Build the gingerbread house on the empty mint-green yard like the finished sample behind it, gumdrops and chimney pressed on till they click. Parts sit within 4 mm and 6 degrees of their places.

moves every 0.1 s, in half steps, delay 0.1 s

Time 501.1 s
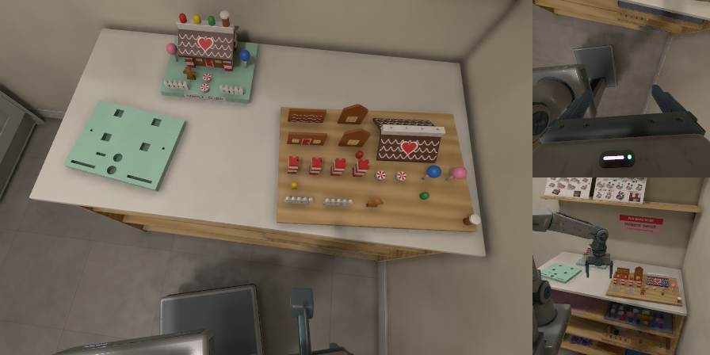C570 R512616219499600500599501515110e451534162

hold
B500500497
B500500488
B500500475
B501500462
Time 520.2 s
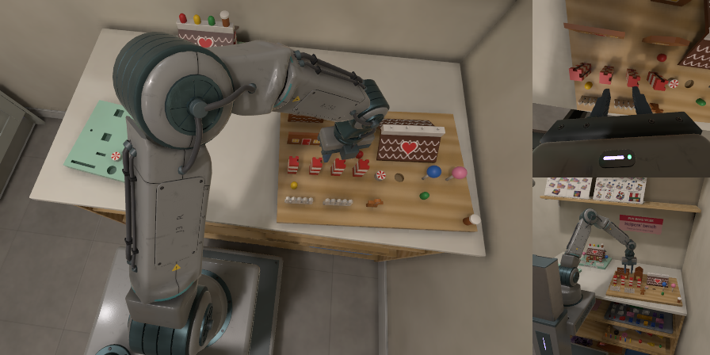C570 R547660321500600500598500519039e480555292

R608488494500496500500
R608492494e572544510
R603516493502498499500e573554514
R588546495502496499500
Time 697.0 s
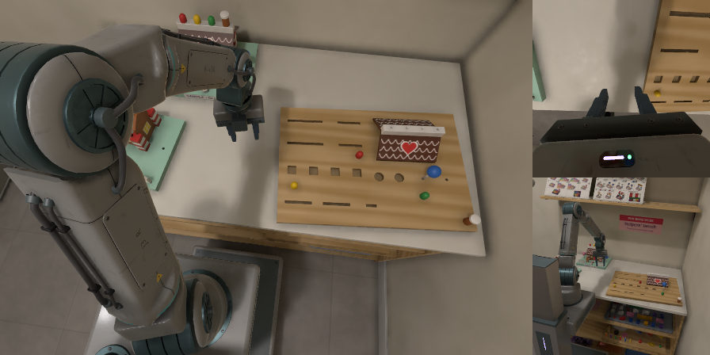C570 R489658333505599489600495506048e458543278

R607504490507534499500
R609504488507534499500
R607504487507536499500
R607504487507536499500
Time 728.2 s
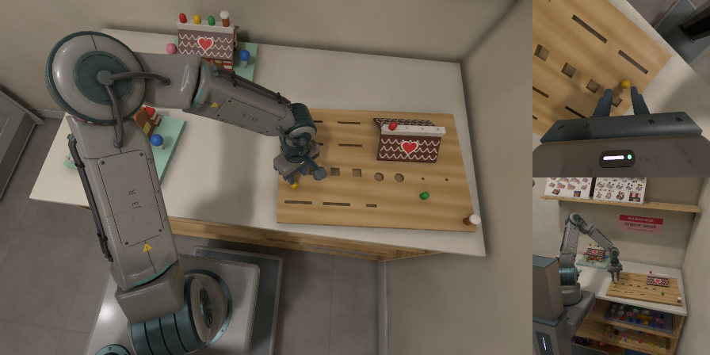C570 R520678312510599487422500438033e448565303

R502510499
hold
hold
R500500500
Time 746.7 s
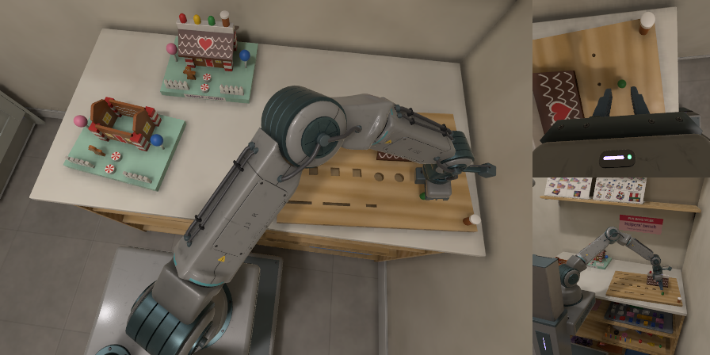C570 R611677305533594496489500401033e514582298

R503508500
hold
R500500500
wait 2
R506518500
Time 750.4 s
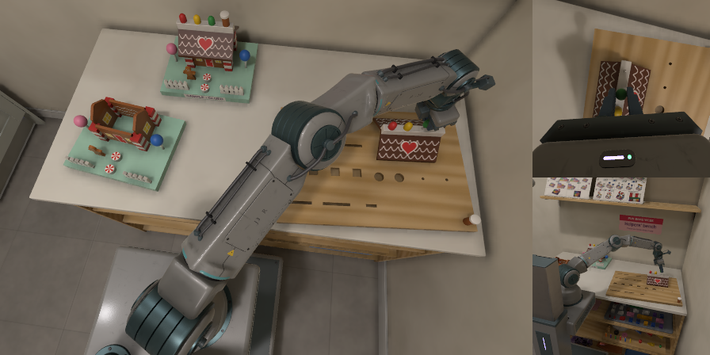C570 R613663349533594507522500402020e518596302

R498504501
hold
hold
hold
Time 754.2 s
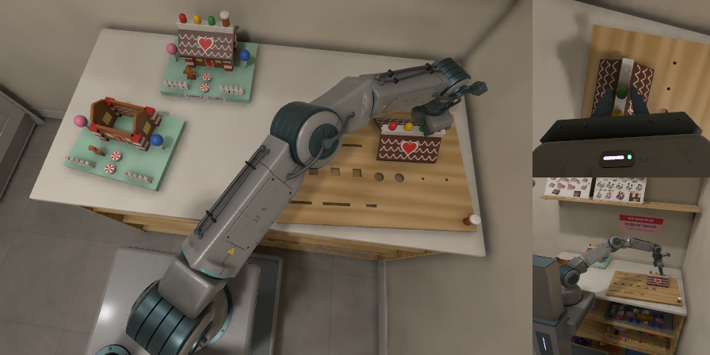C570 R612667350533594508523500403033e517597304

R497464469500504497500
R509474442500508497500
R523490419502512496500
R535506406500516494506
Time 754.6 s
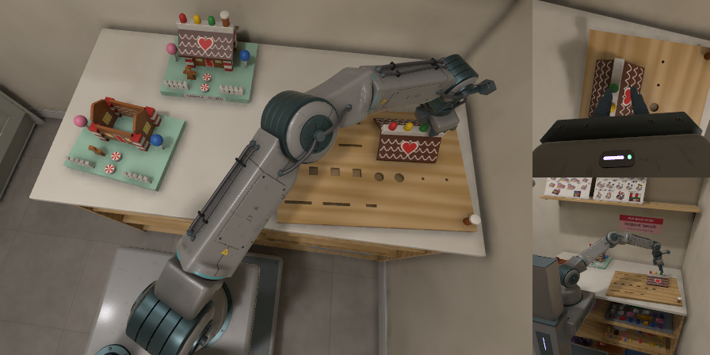C570 R612661343535593507520500402033e513589302

R540516402500516494500
R541520404500516494500
R543522402500516494500
R541524404499516493500e524504485
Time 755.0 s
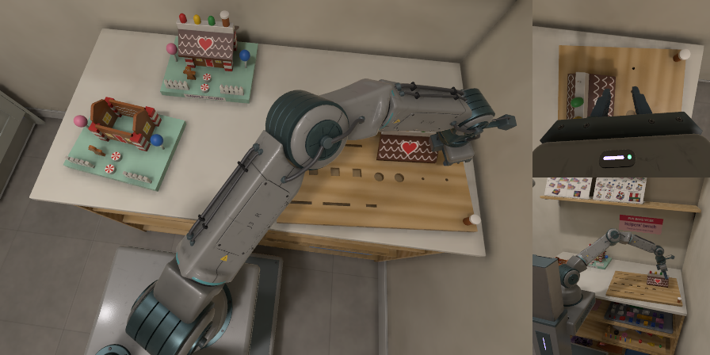C570 R620663323539592504508501400039e516584298

R541524404499516493500e525508483
R541524407499516493500e530508480
R541524409500514494500e533510477
R537524418499514496500e531514478
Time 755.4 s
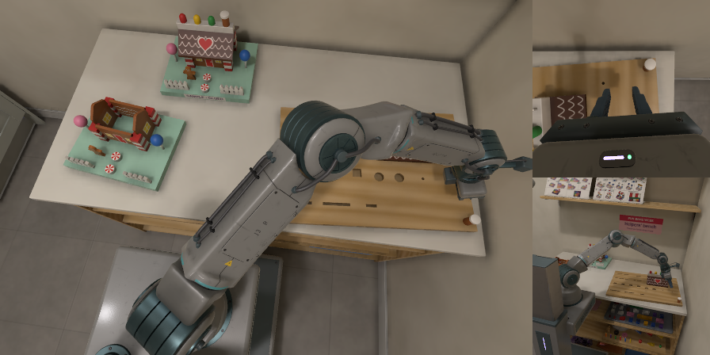C570 R628668302544590499497500400039e521585293

R532522436499510496500e527516482
R525518455500508497500e522514486
R516516476
R509512492
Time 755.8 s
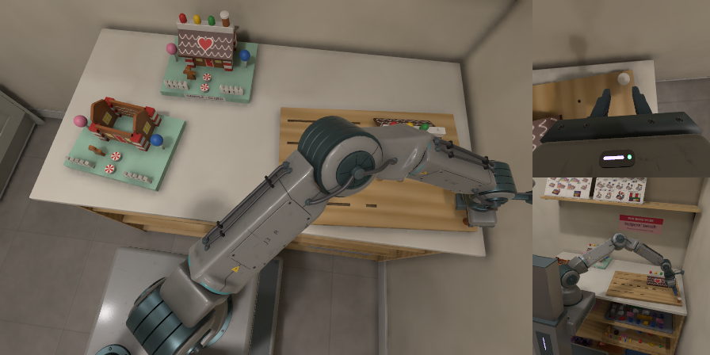C570 R635673288546589495489501401039e527588289

R503508500499500498500
hold
hold
R500500500
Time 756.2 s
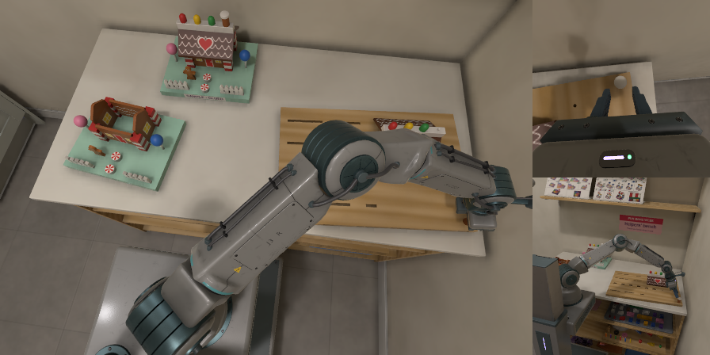C570 R637675287546588494488500401039e529589289

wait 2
R511506498
R521514497
R526526496
R524532498
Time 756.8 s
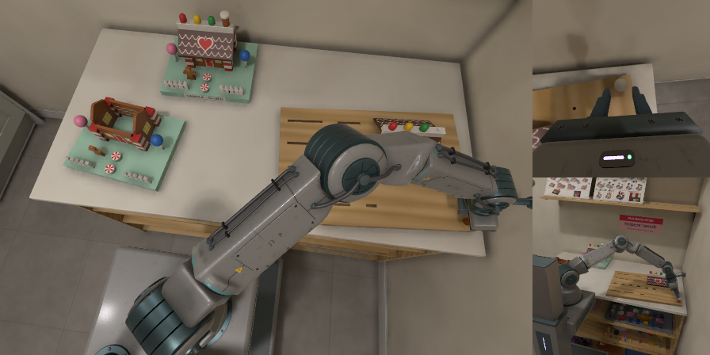C570 R639677287546588494488500401039e531592288

R519532497
R513524500
R507512499
R503506500
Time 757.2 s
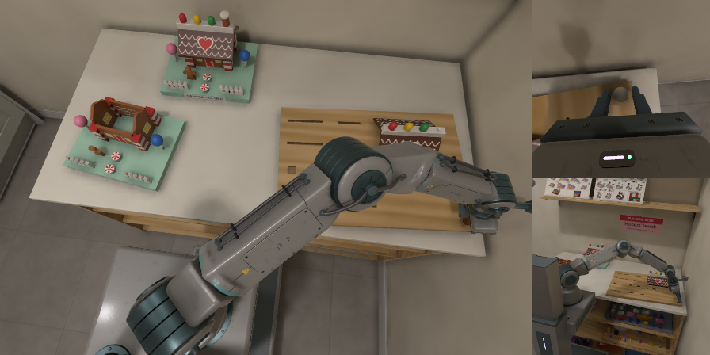C570 R643683286546589494488500401039e535598287

hold
hold
R500498500500500500461
hold
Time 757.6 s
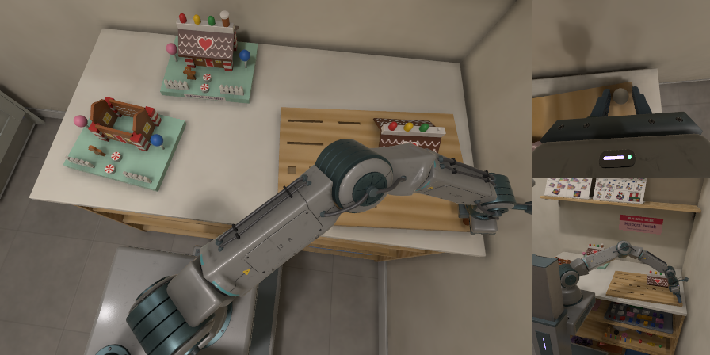C570 R644684286546588494488500401039e535599286

hold
hold
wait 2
R500496500
R500490500
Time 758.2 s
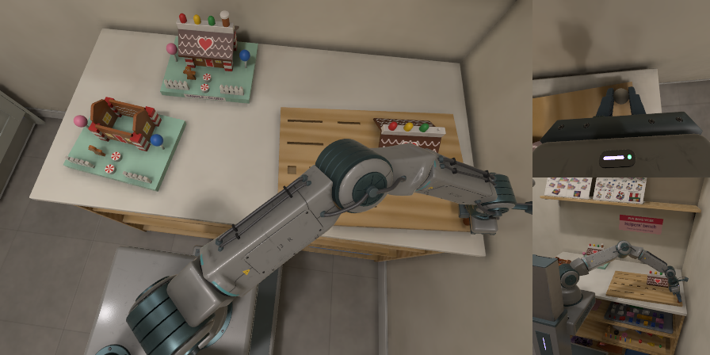C570 R644683286546588494488500401025e535599286

R500484500
R497478505
R491470526500496500500
R483462554500490500500
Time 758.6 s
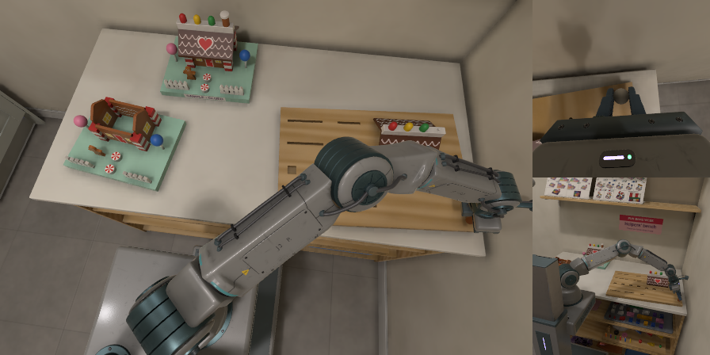C570 R643680287546588495488500401025e534597286

R477460578500488500500
R472464590500486500500
R472466596500484500500
R470466597500484500500
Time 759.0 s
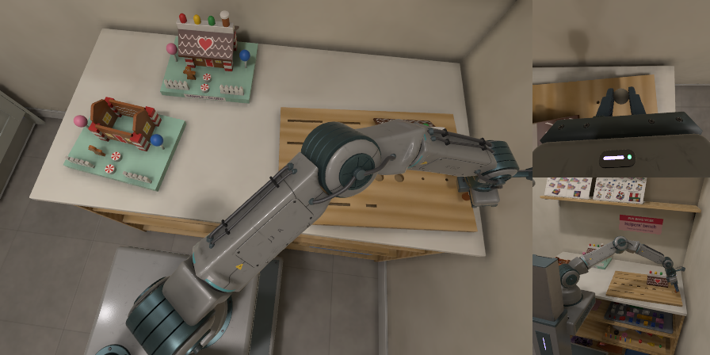C570 R638672304547588499498500400025e529594291

R469468598500486500500
R469470598500486500500
R471470599501484502500
R472472596501484502500e484518522
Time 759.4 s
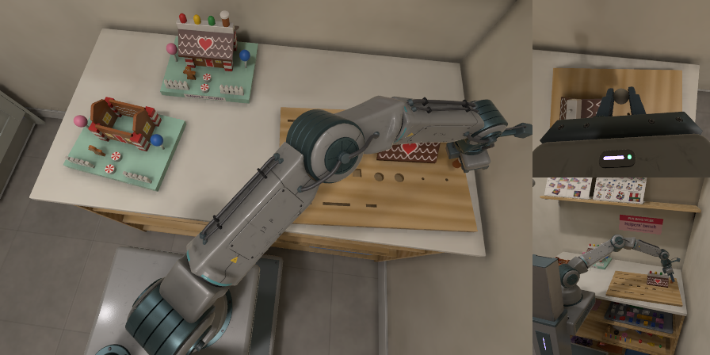C570 R632665325546588504509500400025e523593296

R472474593502486499500e486520523
R471478589502486499500
R478484569500488500500
R486494549500492500500
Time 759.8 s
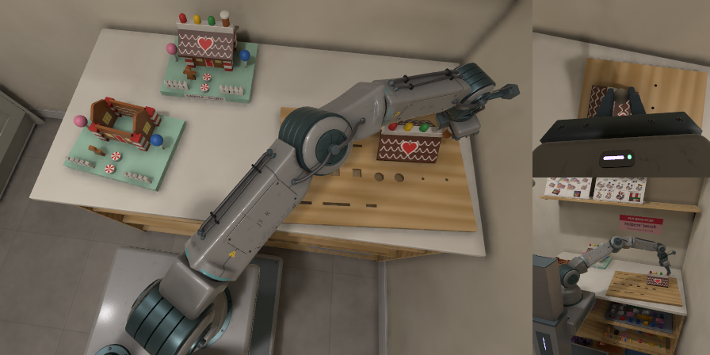C570 R626659344546588509519500402025e521597300

R494504526500496500500
R498510510
R500508500
hold
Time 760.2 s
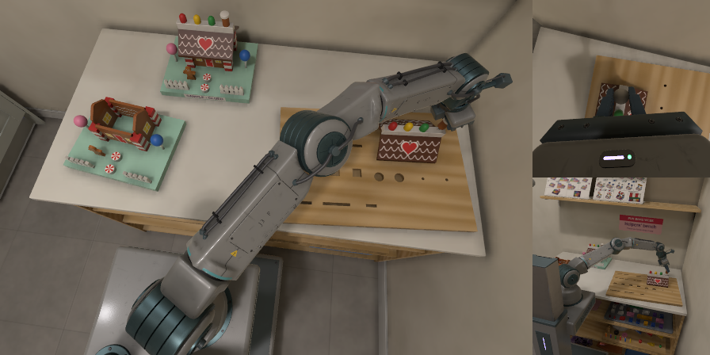C570 R625660349546588510522500402025e521600301

hold
hold
R500500500
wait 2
R500504500
R500510500
R500514500
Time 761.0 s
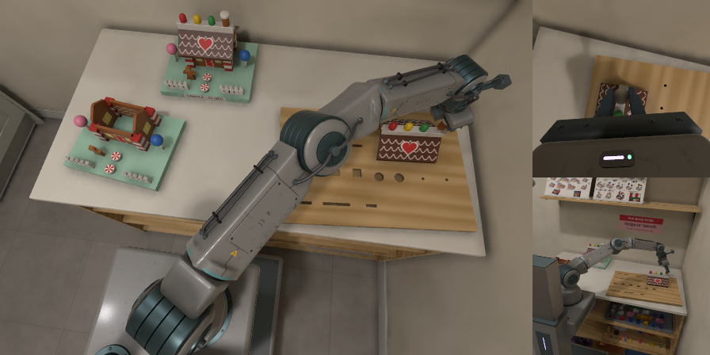C570 R625661349546588510522500402025e521600301

R500514500
R500508500
R500504500
hold
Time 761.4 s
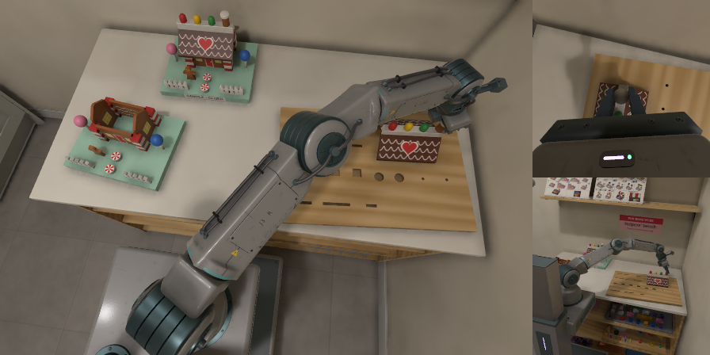C570 R625663349546588510522500402025e521601301

hold
R500506500
R502512499
R503516500
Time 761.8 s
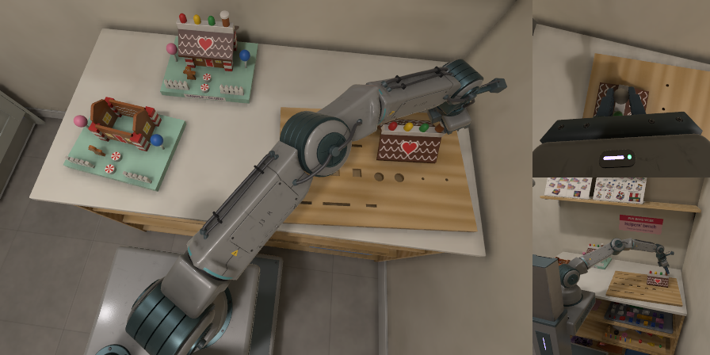C570 R625664349546588510522500402025e521601302

R503518500
R503518500
hold
R500512500
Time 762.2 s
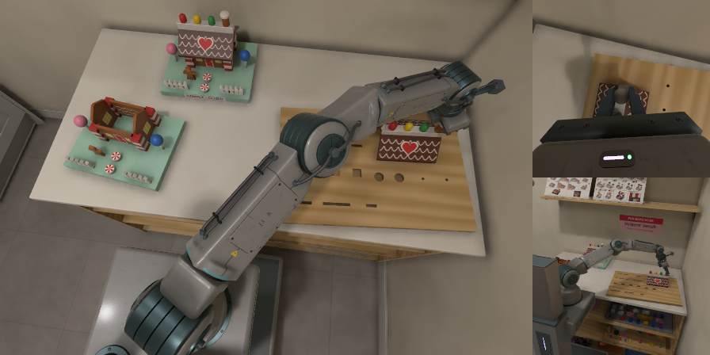C570 R625665349546588511522500402025e522602302

R500504500
R499500498
R499496498
R499494498
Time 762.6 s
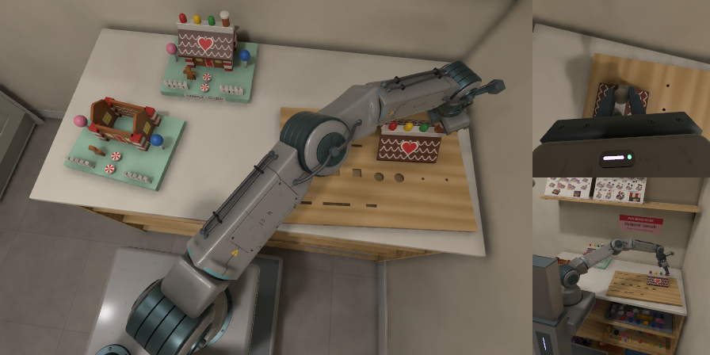C570 R625665349546588510522500402025e521601302

R500494500
hold
hold
R500502500
R500506500500500500514
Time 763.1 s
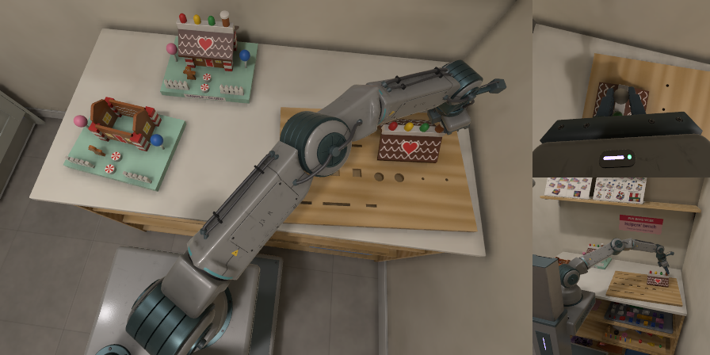C570 R625664349546588510522500402025e521601301

hold
R498502501
R498500501
hold
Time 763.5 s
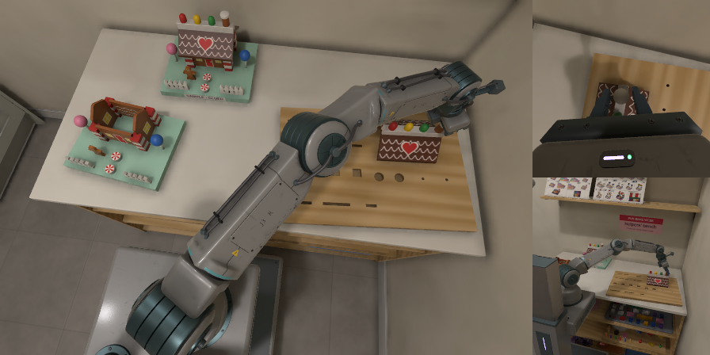C570 R625665349546588510522500402039e522602302

hold
R496492498
R490482498
R483470496
R478464496
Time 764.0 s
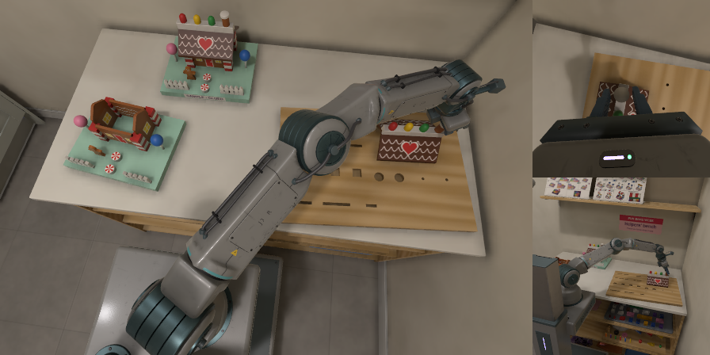C570 R624663349546588510522500402039e520600302

R468468496500506503500
R455476499498514507497
R446490502499520511500
R440500504498524513500
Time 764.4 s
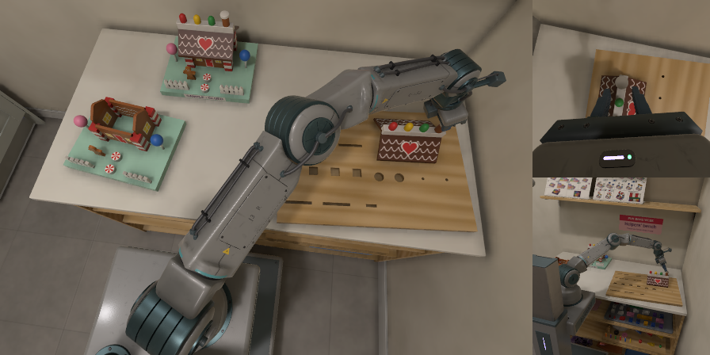C570 R617657348544589508517500402036e514592304

R443504504498524513500
R450508503499520511500
R464510502499516508500
R477514501501512507500
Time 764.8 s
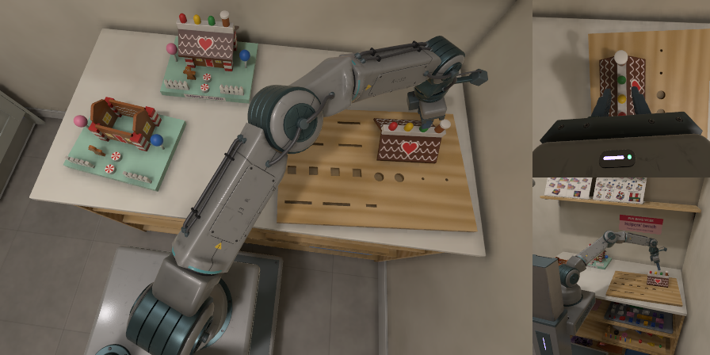C570 R605658349537593501501500400036e507590307

R489516502
R498514501
R503508500
R503504500
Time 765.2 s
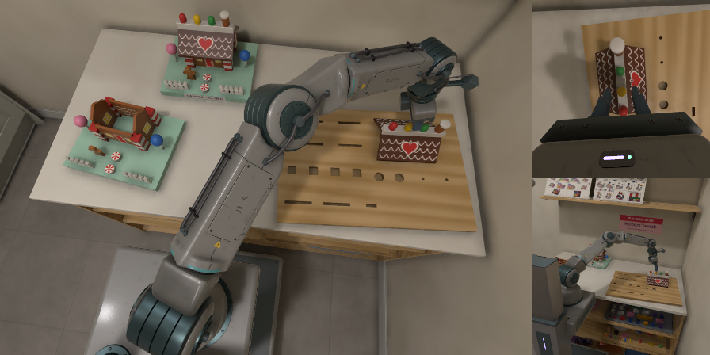C570 R602661349534594499496501400036e506591308

hold
hold
R507516499
R514532498
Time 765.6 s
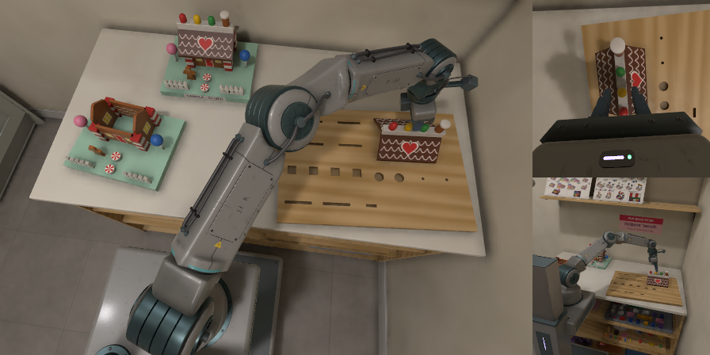C570 R603661349534594499496501400036e507592308

R517546498
R517546498
R516542500
R513534500
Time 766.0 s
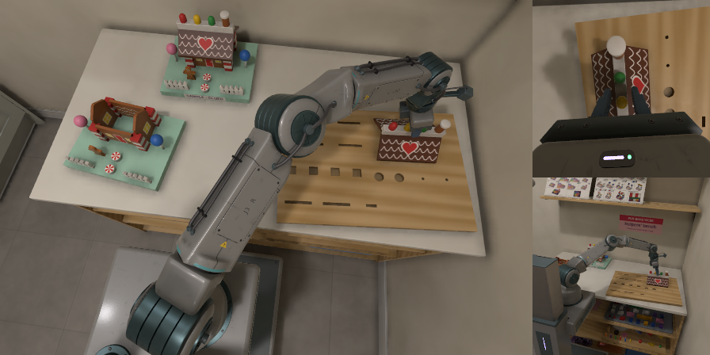C570 R606671349534594499496501400036e511597308

R508522501
R503508500
hold
R500500500500500500464
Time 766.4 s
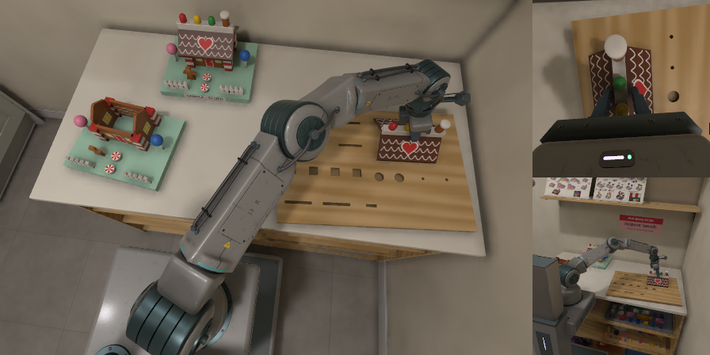C570 R608675349534594499496501400036e513601308

hold
hold
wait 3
R500496500
R500490500
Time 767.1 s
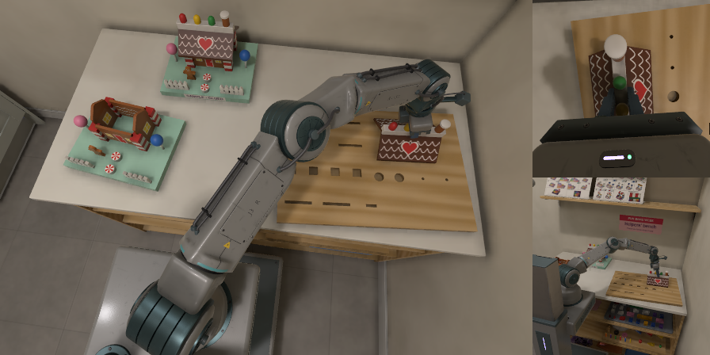C570 R608674349534594499496501400021e513601308

R500482500e495500504
R494476500e490490503
R466474500e464464510
R435470498500502500500e433444518
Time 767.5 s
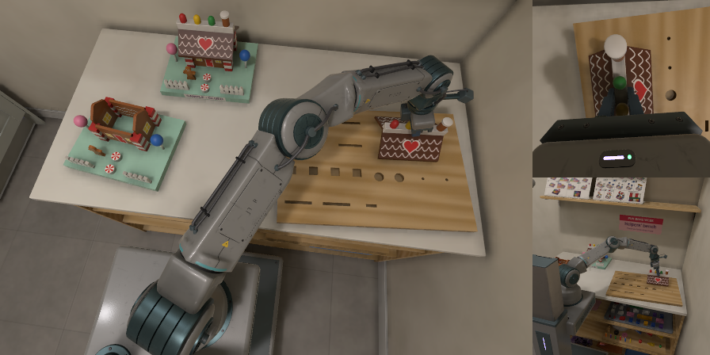C570 R607671349534594499496501400021e512600308

R408472497499504498500
R394480499
R390484498498504501500
R388486496
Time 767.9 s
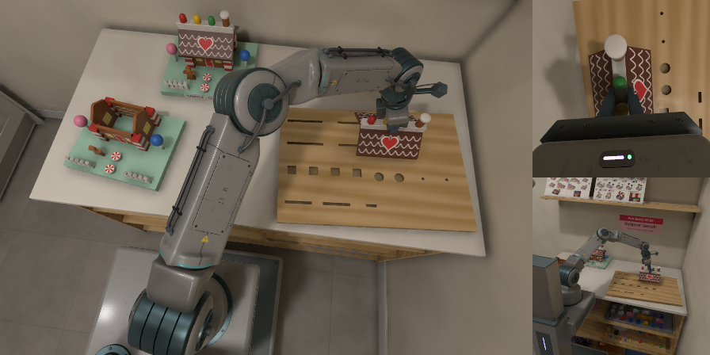C570 R587667349534594499494501400021e494587312

R388488499500504500500
R388488499500504500500
R390488497
R390488497498504501500e409472489
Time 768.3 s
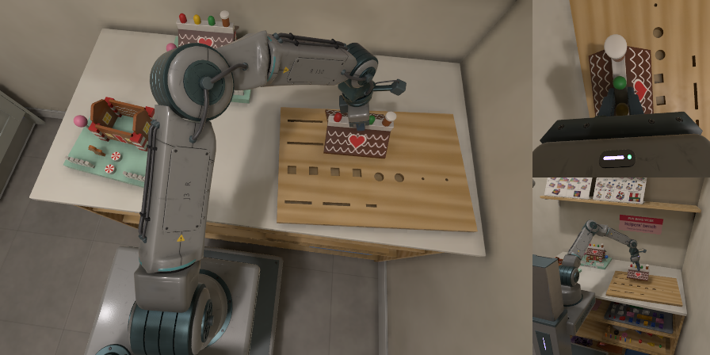C570 R563664348534594498491501400021e474577311

R388490499e407478487
R388490499498504501500
R390488497
R391488499500504500500
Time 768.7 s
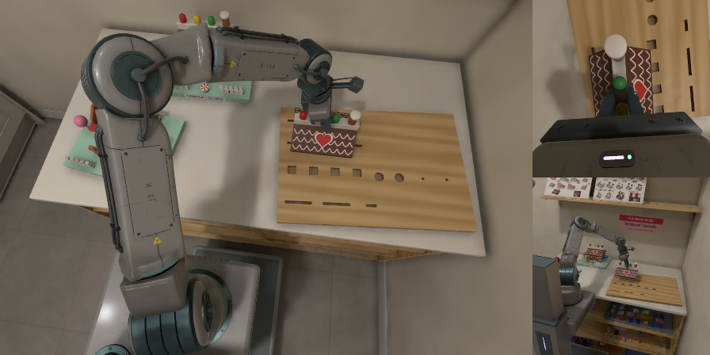C570 R539662348533594496489500401021e455571308

R388490499
R390490497500502500500
R390488497500504500500
R391488499e421498463
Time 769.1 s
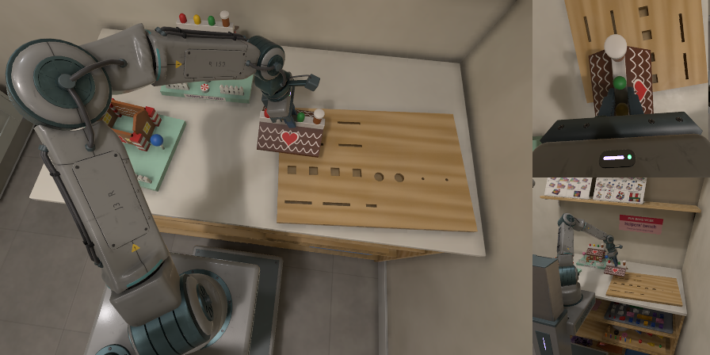C570 R515660347533594496487500401021e437566301

R389490500498502501500
R390490497498504501500
R390488497
R390488497500502500500
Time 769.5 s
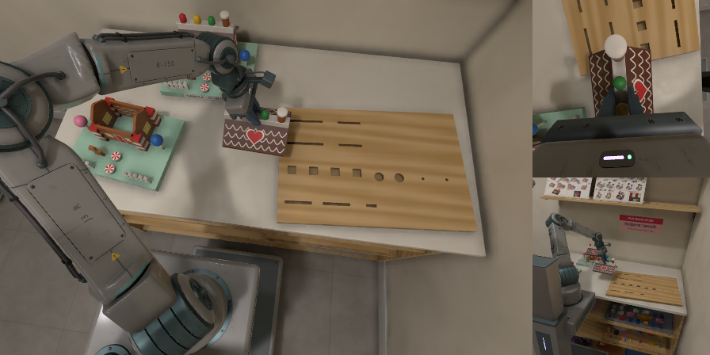C570 R492658347533594494484499401021e421566292

R390490497500504500500
R390490497
R389490500500502500500e445512458
R389488500500502500500e449516459
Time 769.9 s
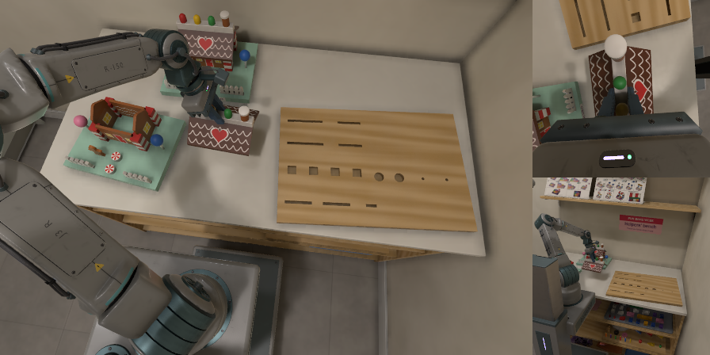C570 R468656347533594493482499402021e409566282

R390490497500504500500
R390490497
R391488499498504501500
R391490499
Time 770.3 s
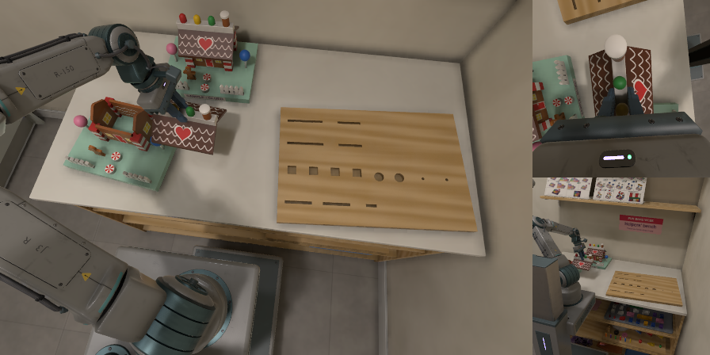C570 R444654346533594493480499402021e398569273

R391490499500504500500
R389490500e468524478
R389492506500502500500e471528485
R391494512e476532497
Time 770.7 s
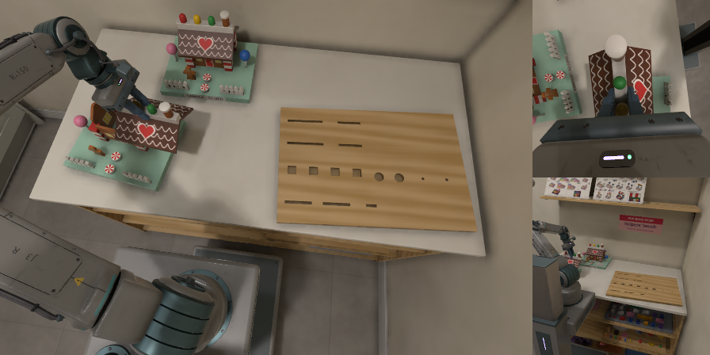C570 R420651347533594491477499403021e392573268

R397496518501502502500
R407498524501504502500
R430502529
R454506529
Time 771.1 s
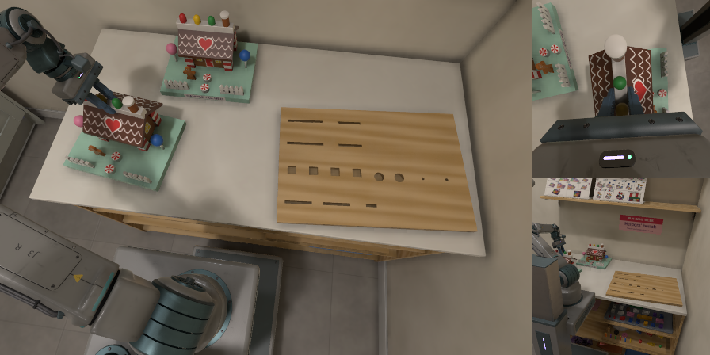C570 R399651351533594491475499403021e388580269

R477508520
R492510507
hold
R502502499
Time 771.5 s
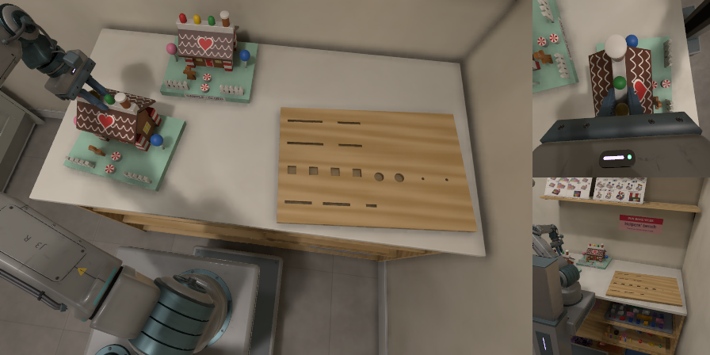C570 R395653354533594491475499403021e388585273

hold
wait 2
R503504500
R504508502
R501512502
